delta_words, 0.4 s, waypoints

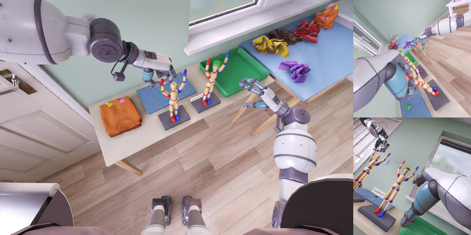R 357 617 469, -66 50 56, -38 -87 33, 119, tips 21 -14 152, 30 130 154, 6 130 154. L -55 456 401, 9 99 7, -94 11 -33, 0, tips 25 -42 133, 27 -68 135, 9 -56 79. Base. Camera 1510, 0 88 47, 100 0 0

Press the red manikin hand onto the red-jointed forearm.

R right 0t500500500i500500500m500500500 L left 2 down 5 tipaway 0t503485494i503516491m500500499 B500500500
